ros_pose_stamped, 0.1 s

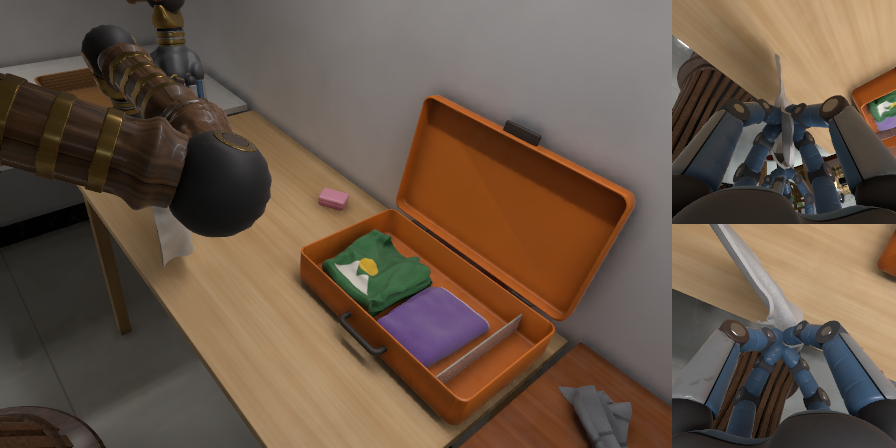R 550 17 270, 24 18 -95, -34 -90 -26, 3, tips 0 -13 175, 12 -2 175, -6 9 174, -9 -4 172. L 666 170 270, -8 -26 -96, 99 12 -12, 6, tips 0 13 174, 12 -2 173, 2 -12 174, -10 3 173. Base. Camera 248 -861 850, 52 59 -61, 79 -61 8
right_pose: {position: {x: 0.5504, y: 0.0165, z: 0.2702}, orientation: {x: -0.970, y: 0.189, z: -0.103, w: 0.112}}
right_gripper: {position: 0.0030}
right_thumb: {thumb_x: 0.0000, thumb_y: -0.0133, thumb_z: 0.1748}
right_index: {index_x: 0.0125, index_y: -0.0023, index_z: 0.1746}
right_middle: {middle_x: -0.0056, middle_y: 0.0093, middle_z: 0.1737}
right_ring: {ring_x: -0.0091, ring_y: -0.0037, ring_z: 0.1718}
left_pose: {position: {x: 0.6657, y: 0.1695, z: 0.2697}, orientation: {x: 0.651, y: 0.746, z: -0.126, w: 0.054}}
left_gripper: {position: 0.0057}
left_thumb: {thumb_x: 0.0000, thumb_y: 0.0133, thumb_z: 0.1745}
left_index: {index_x: 0.0118, index_y: -0.0023, index_z: 0.1731}
left_middle: {middle_x: 0.0019, middle_y: -0.0121, middle_z: 0.1741}
left_ring: {ring_x: -0.0104, ring_y: 0.0032, ring_z: 0.1730}
base: {forward: 0.0000, left: 0.0000, turn_left: 0.000}

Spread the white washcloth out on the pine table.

right_pose: {position: {x: 0.5496, y: 0.0150, z: 0.2699}, orientation: {x: -0.970, y: 0.190, z: -0.101, w: 0.110}}
right_gripper: {position: 0.0002}
right_thumb: {thumb_x: 0.0000, thumb_y: 0.0011, thumb_z: 0.1651}
right_index: {index_x: -0.0099, index_y: 0.0003, index_z: 0.1589}
right_middle: {middle_x: 0.0003, middle_y: -0.0127, middle_z: 0.1577}
right_ring: {ring_x: 0.0078, ring_y: 0.0002, ring_z: 0.1595}
left_pose: {position: {x: 0.6666, y: 0.1708, z: 0.2701}, orientation: {x: 0.651, y: 0.747, z: -0.127, w: 0.053}}
left_gripper: {position: 0.0000}
left_thumb: {thumb_x: 0.0000, thumb_y: 0.0002, thumb_z: 0.1658}
left_index: {index_x: -0.0088, index_y: -0.0001, index_z: 0.1598}
left_middle: {middle_x: 0.0003, middle_y: 0.0101, middle_z: 0.1589}
left_ring: {ring_x: 0.0090, ring_y: -0.0004, ring_z: 0.1597}
